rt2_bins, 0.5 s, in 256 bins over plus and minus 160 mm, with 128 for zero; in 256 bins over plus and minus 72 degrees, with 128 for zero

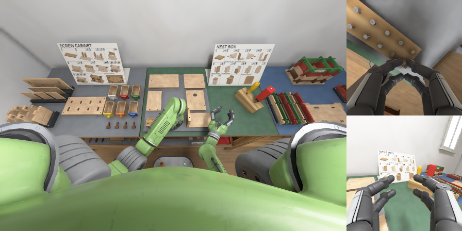R 389 -293 199, 87 -50 0, -49 -85 17, 40, tips 18 -28 146, 18 28 146, -18 28 147, -18 -28 147. L 363 -17 56, 0 0 -100, 58 -82 0, 6, tips 18 10 147, 18 -11 147, -18 -8 147, -18 8 147. Base. Head 0 65. Camera 91 -1 788, 42 0 -91, 0 -100 0

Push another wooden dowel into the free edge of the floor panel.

0 128 128 128 128 128 128 174 128 128 128 128 128 128 128 128 128 128 128 128 128 128 128 128 128 128 255 128 121 126 128 137 124 128 134 124 128 122 124 128 128 128 128 128
